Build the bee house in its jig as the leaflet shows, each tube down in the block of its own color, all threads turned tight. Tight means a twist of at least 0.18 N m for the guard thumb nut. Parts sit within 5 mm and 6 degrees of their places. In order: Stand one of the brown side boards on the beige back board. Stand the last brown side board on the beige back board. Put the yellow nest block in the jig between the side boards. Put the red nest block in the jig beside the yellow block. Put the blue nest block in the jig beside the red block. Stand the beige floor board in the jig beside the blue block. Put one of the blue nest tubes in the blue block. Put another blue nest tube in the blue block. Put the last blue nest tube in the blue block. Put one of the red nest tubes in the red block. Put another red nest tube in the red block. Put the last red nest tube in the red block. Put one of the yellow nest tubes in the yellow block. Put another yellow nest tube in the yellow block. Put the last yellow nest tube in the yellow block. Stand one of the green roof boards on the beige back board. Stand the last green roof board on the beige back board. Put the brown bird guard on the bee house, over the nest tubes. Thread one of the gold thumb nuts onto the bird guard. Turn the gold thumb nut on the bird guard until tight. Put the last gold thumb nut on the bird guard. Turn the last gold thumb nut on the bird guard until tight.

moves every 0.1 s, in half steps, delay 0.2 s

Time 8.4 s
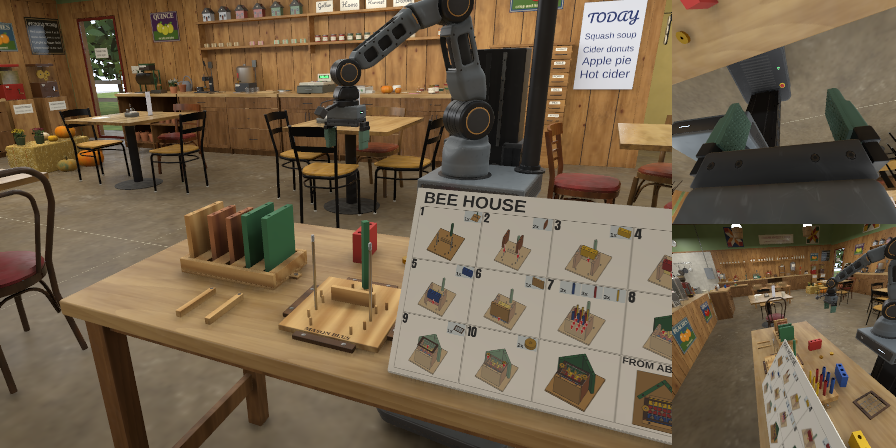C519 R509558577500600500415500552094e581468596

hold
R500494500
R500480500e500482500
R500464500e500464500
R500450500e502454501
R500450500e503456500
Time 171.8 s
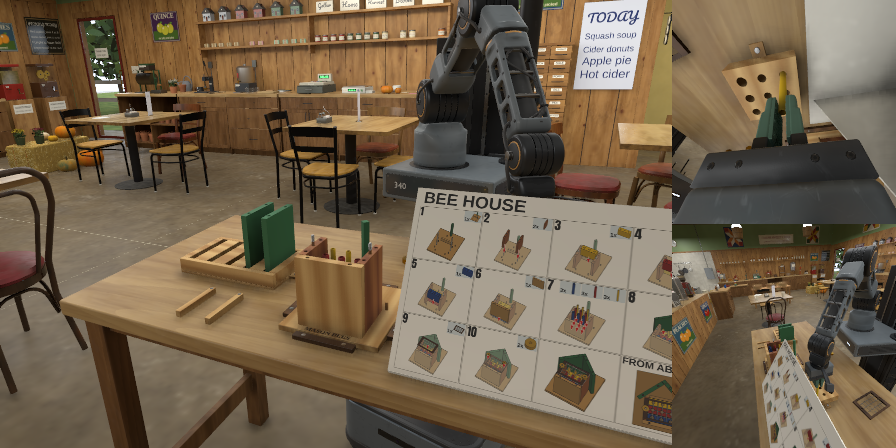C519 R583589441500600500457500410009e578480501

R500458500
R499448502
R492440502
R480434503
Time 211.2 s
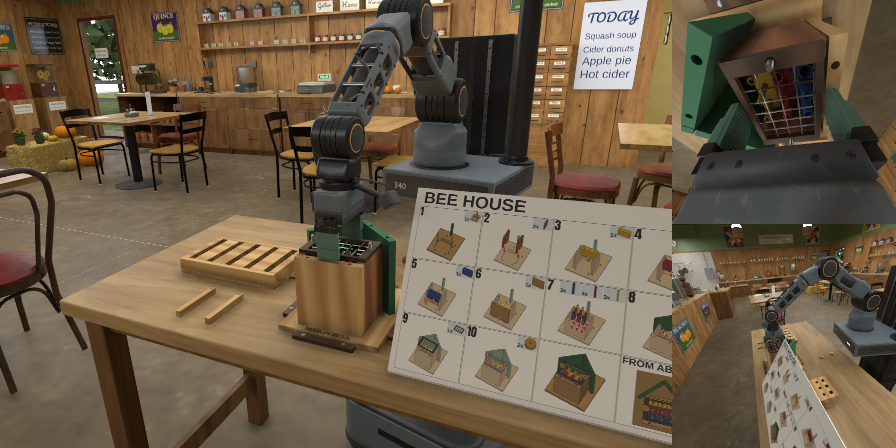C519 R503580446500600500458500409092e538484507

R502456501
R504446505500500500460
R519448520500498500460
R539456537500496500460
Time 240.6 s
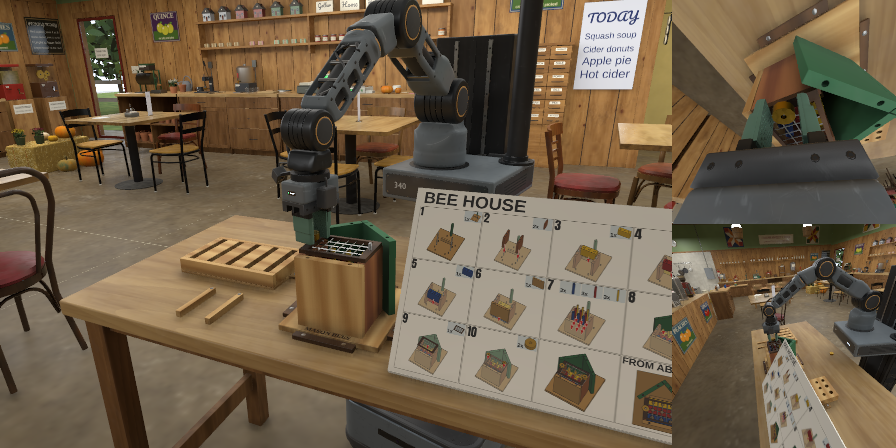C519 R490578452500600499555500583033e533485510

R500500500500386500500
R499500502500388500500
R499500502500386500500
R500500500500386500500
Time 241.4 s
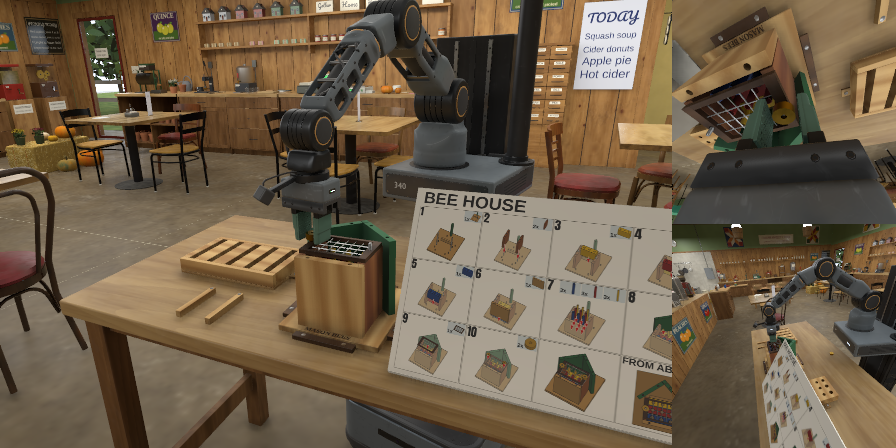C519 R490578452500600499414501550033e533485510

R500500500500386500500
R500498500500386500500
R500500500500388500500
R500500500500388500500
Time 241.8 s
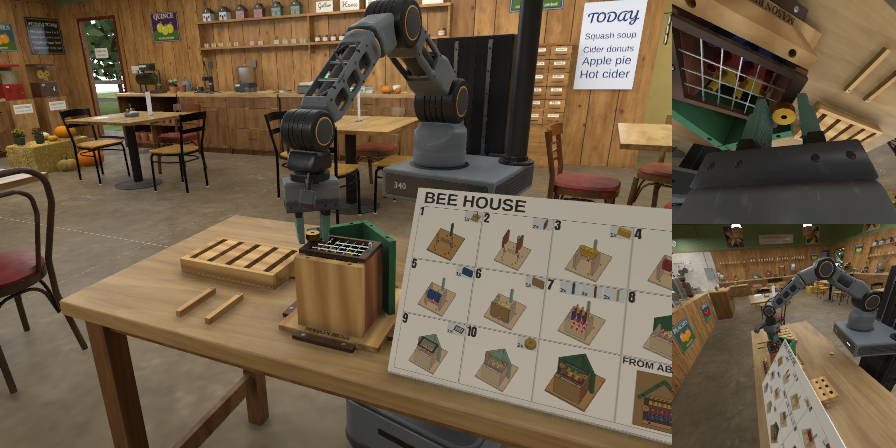C519 R490578452500600500404500471033e533485510

R500500500500388500500
R500500500499386502500
R500500500499386502500
R500500500500388500500
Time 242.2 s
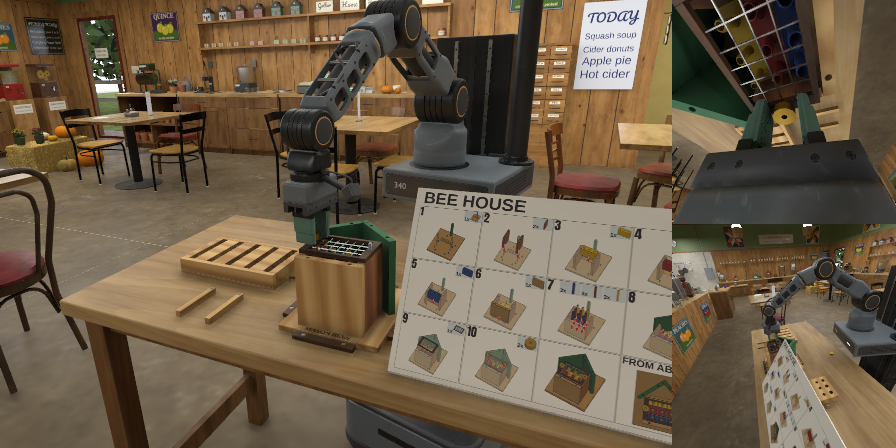C519 R490578452500600500455500411033e533485510

R500500500500390500483
R500500500500408500500
R500500500500432500500
R500500500500464500500
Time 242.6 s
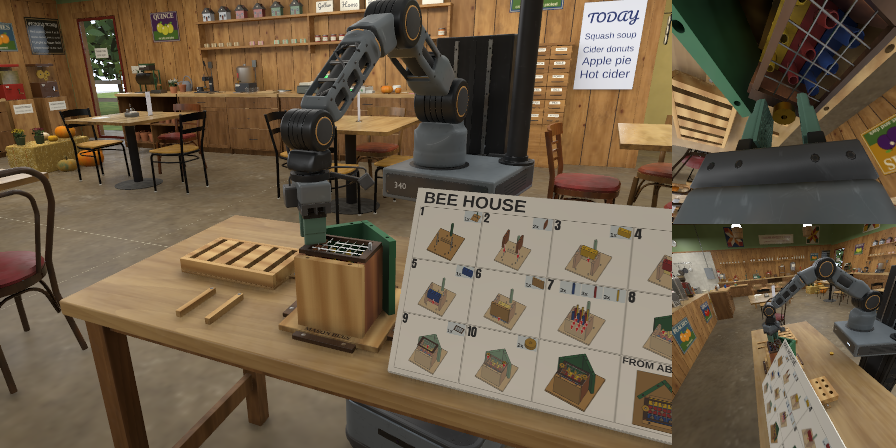C519 R490578452500600499541500409033e533485510

hold
R500500500500498500500
hold
hold
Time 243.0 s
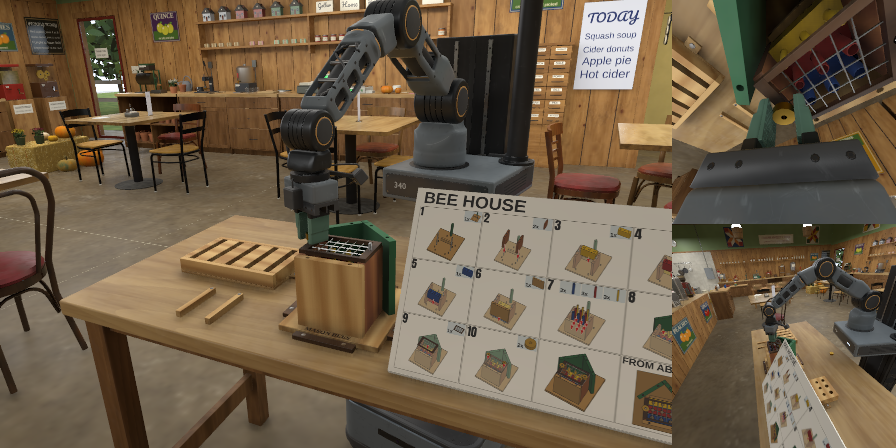C519 R490578452500600500561500421024e533485510

hold
R500500500500524500500
R500500500500550500500
R500500500500578500500
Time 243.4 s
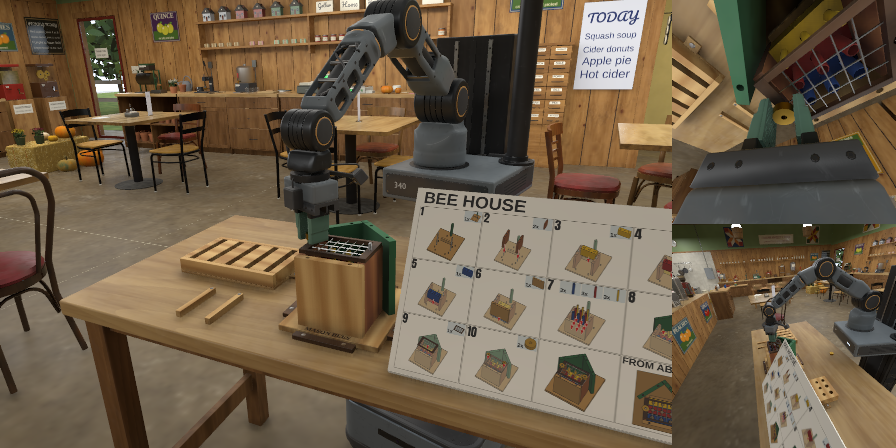C519 R490578452500600500557500418024e533485510

R500500500500600500500
R500500500500612500500
R500500500500614500500
R500498500500612500500
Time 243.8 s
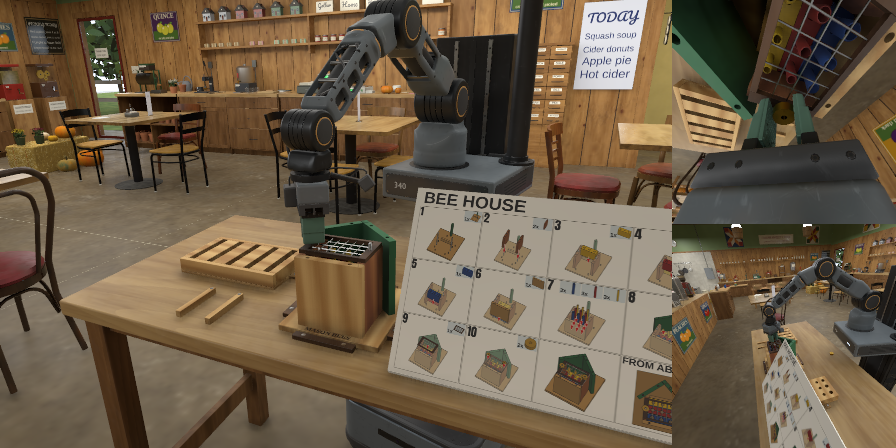C519 R490578452500600500494500400024e533485510

R500498500500614500500
R500498500500614500500
R500498500500614500500
R500498500500614500500
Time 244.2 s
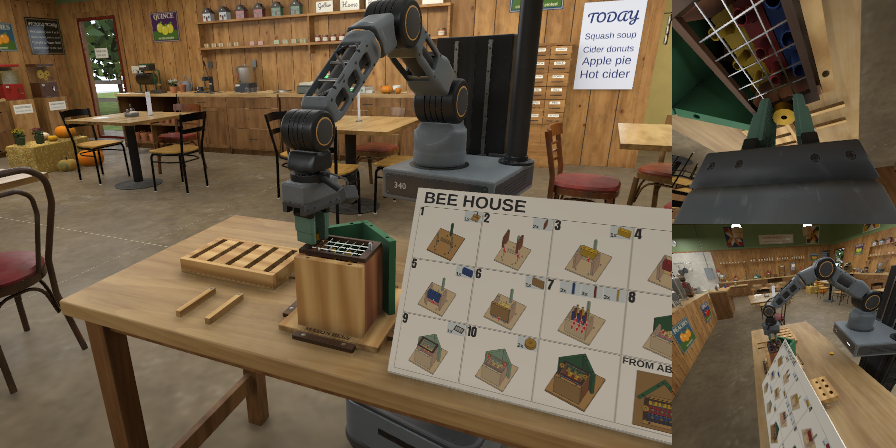C519 R490578452500600500423500436024e533485510

R500498500500614500500
R500498500500614500500
R500498500498614499500
R500498500498614499500
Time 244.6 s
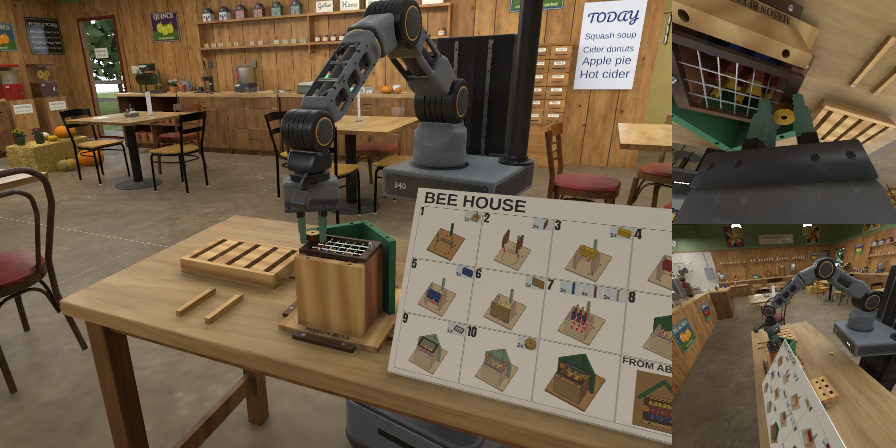C519 R490578452500600500401500512024e533485510

R500498500500614500500
R500498500500614500500
R500498500500614500500
R500498500500614500500
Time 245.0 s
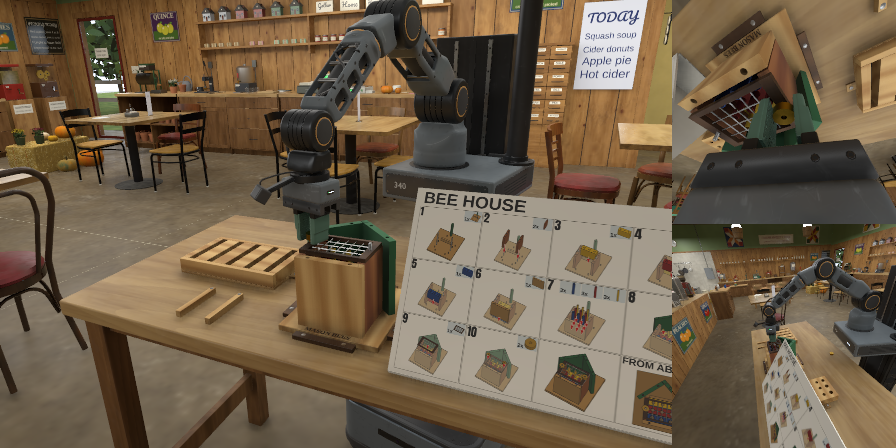C519 R490578452500600500441500581023e533485510

R500498500500614500500
R500498500500614500500
R500498500500614500500
R500498500500614500500
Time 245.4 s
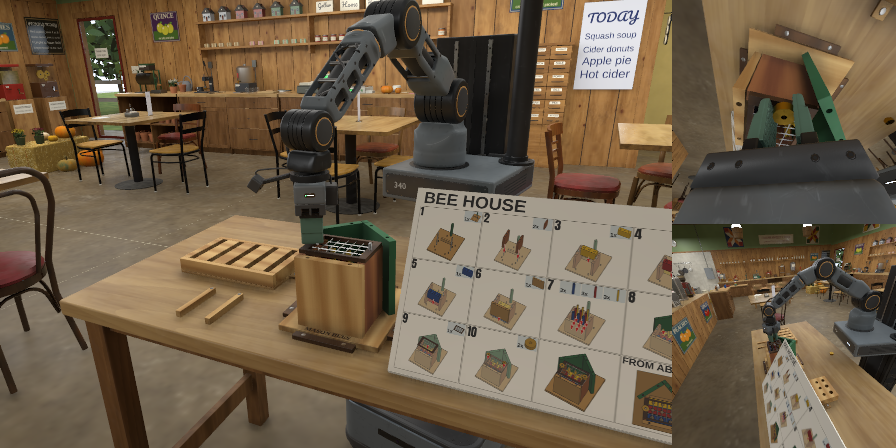C519 R490578452500600500508500600023e533485510

R500498500500614500500
R500498500500612500500
R500498500500614500500
R500498500500614500500
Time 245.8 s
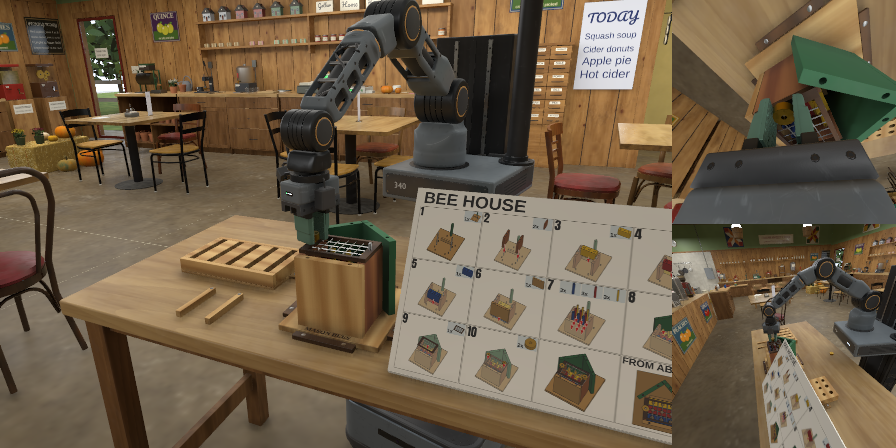C519 R490578452500600500578500563023e533485510

R500498500500608500510
R500498500500576500500
R500498500500542500500
R500498500500522500500
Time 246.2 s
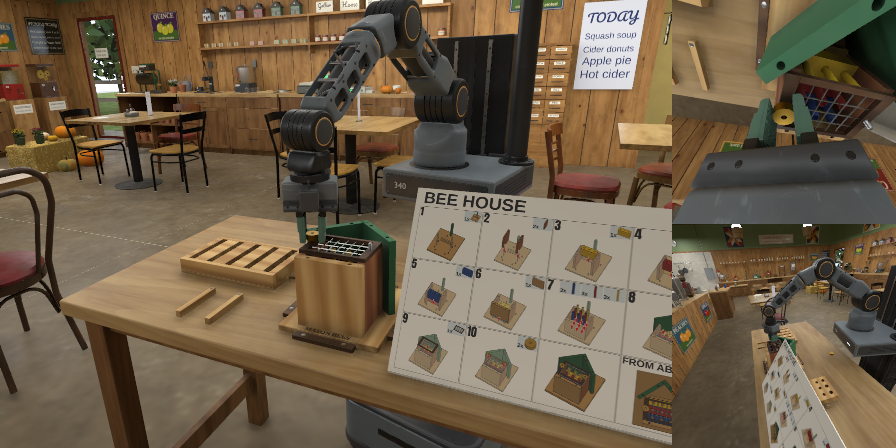C519 R490578452500600500599500486023e533485510

R500498500500518500500
R500500500500518500500
R500500500500516500500
R500500500500510500500
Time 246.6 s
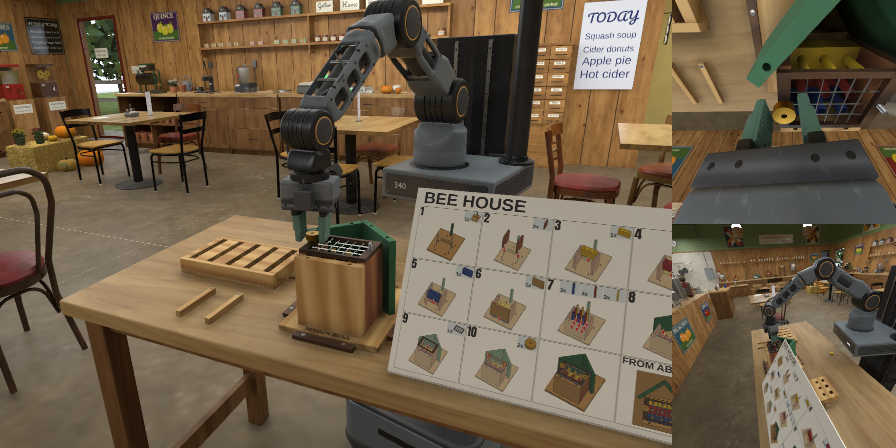C519 R490577452500600500596500473033e533485510

R500500500500504500500
hold
hold
R502500501500478500500
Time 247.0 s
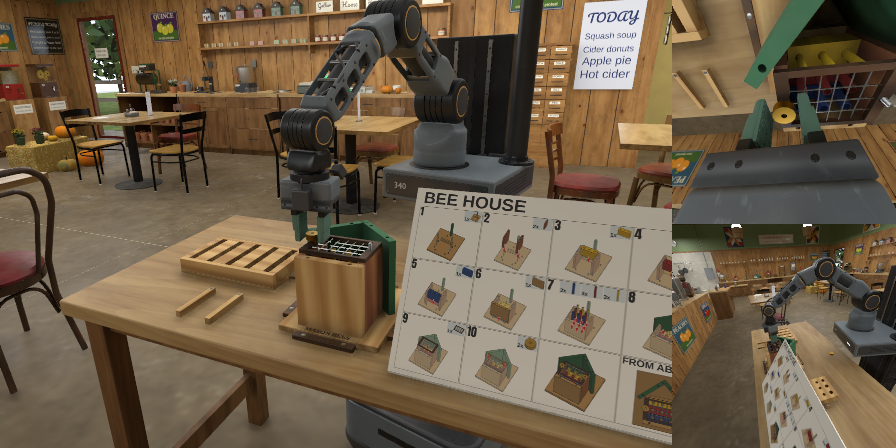C519 R490577452500600500594500466033e533485510

R502500501500452500500
R500500500500420500500
R500500500500400500500
R499500502500390500500
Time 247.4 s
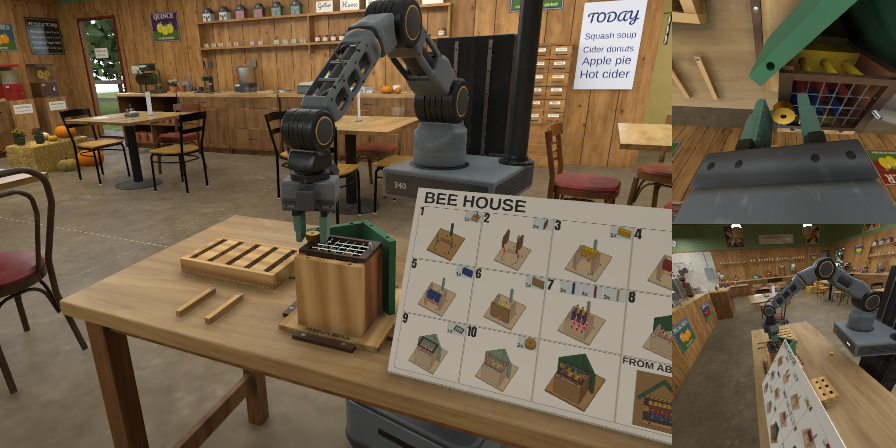C519 R490577452500600500599500489033e533485510

R499500502500386500500
R500500500500386500500
R500500500500386500500
R500500500500386500500
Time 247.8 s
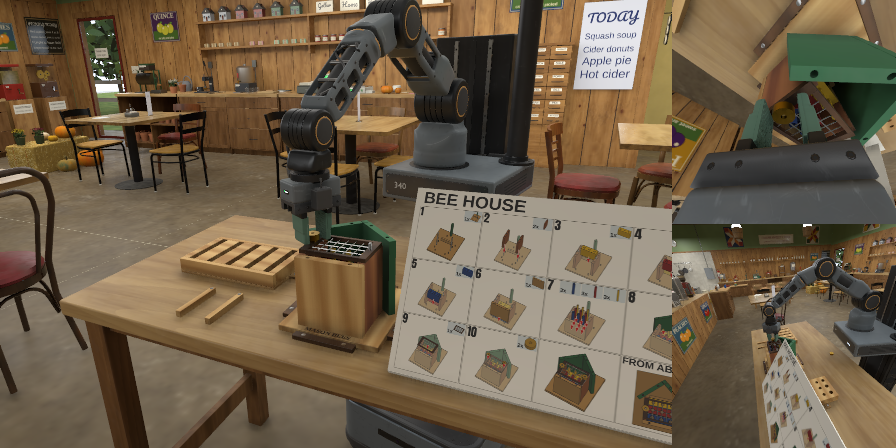C519 R490578452500600500571500570033e533485510

R500500500500388500500
R500500500500386500500
R500500500500386500500
R500500500500386500500
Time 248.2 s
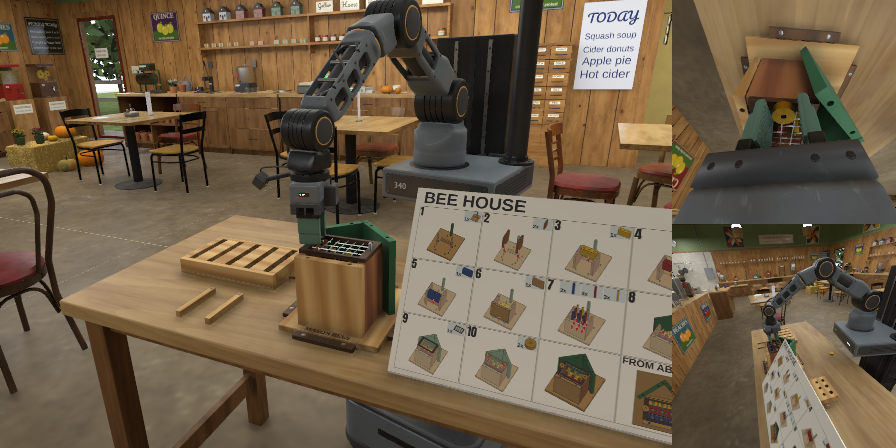C519 R490578452500600500498500600033e533485510

R500500500500388500500
R500500500500386500500
R500500500500386500500
R500500500500388500500
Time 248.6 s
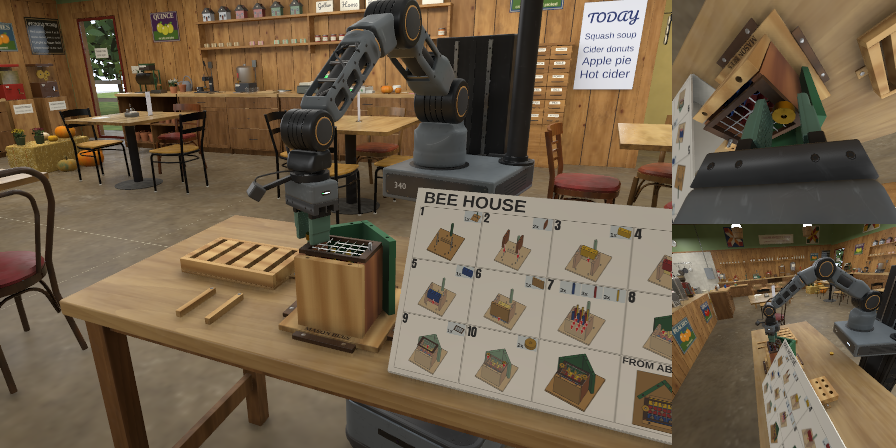C519 R490578452500600500433500574033e533485510

R500500500500386500500
R500500500500386500500
R500500500499386502500
R500500500499386502500
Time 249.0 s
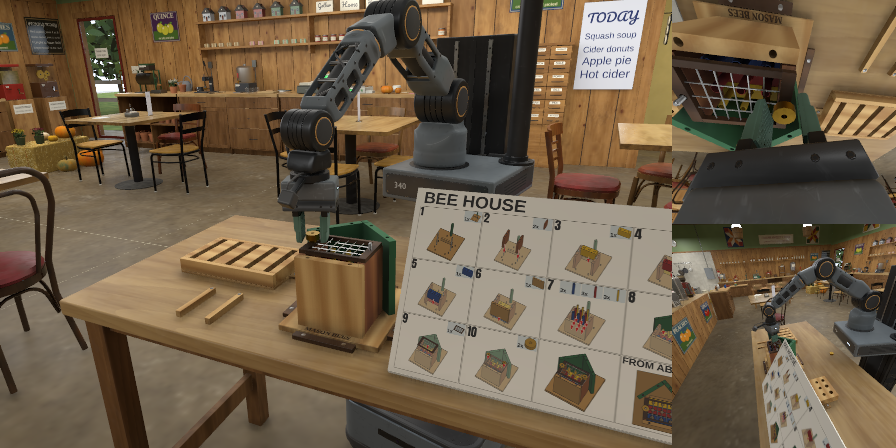C519 R490578452501600500400500492033e533485510

R500498500500386500500
R500498500500386500500
R500500500500386500500
R500500500500386500500
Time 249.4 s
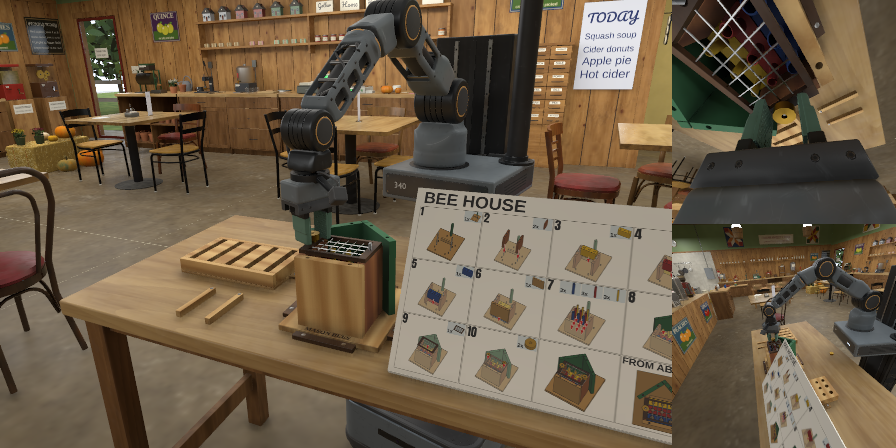C519 R490577452500600500430500429033e533485510

R500500500500388500500
R500500500500388500500
R499500502499390502483
R500500500499408502500
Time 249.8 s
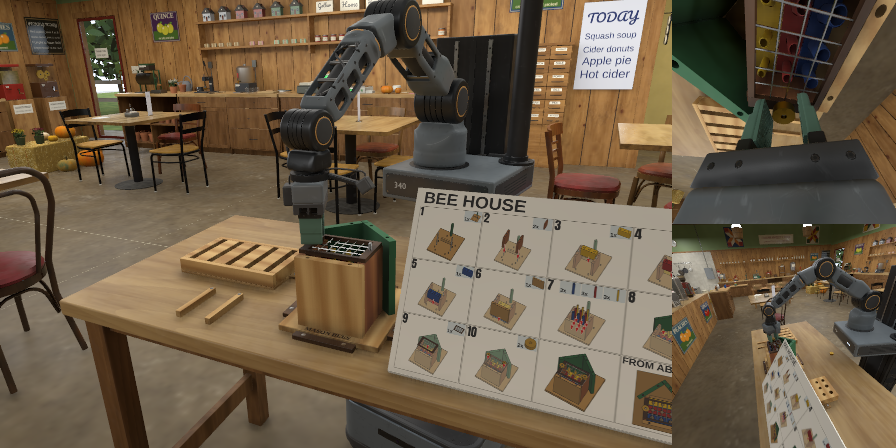C519 R490578452500600500514500401033e533485510

R500500500500434500500
R500500500500464500500
hold
hold
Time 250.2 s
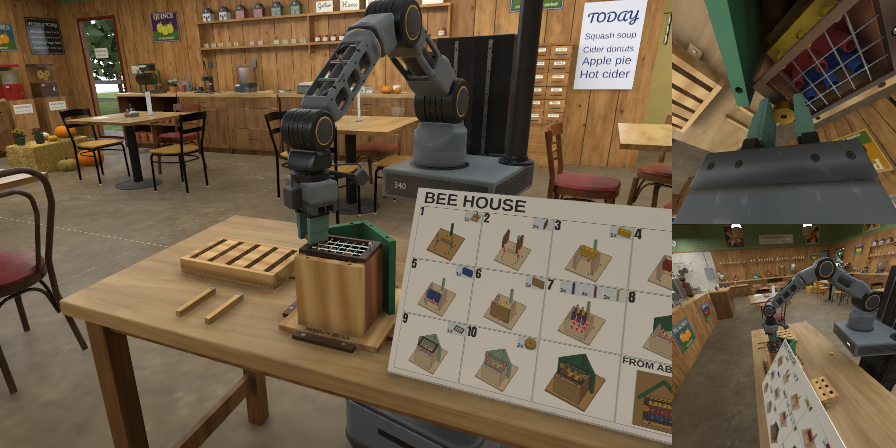C519 R490578452500600500560500420024e533485510

hold
R500500500500500500492
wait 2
R500500500500522500500
R500500500500550500500
R500500500500580500500
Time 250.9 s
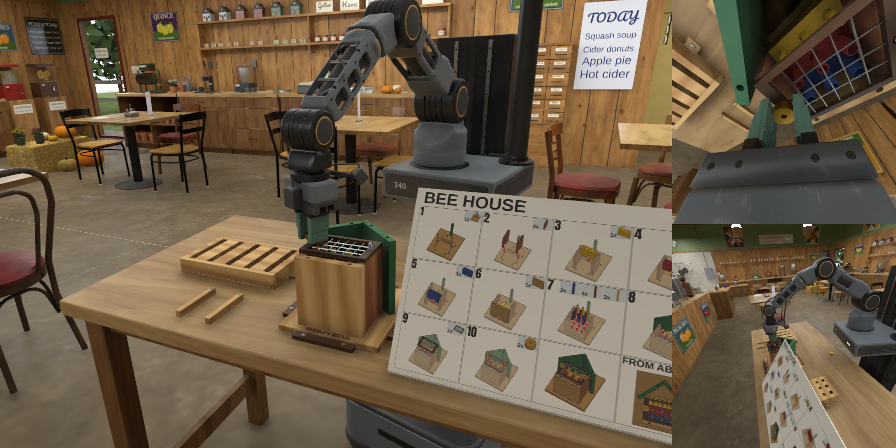C519 R490578452500600500556500417023e533485510

R500500500500600500500
R500500500500610500500
R500500500500612500500
R500500500500614500500
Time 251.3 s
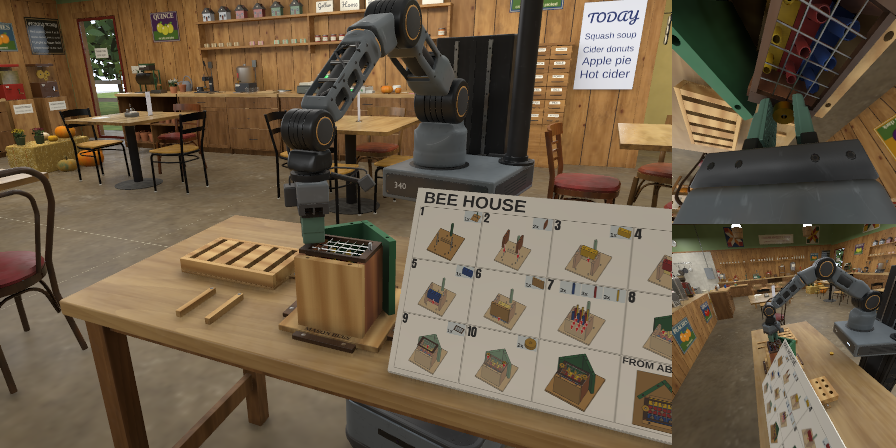C519 R490578452500600500494500400023e533485510

R499500502500614500500
R499500502500614500500
R499500502498610499500
R499500502498592499500
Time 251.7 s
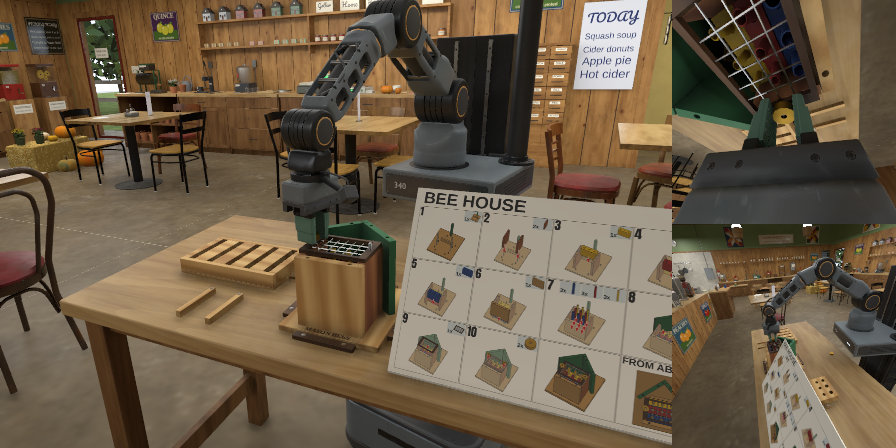C519 R490578452500600500423500436023e533485510

R499500502500570500500
R500500500500560500500
R500500500500558500500
R500500500500556500500
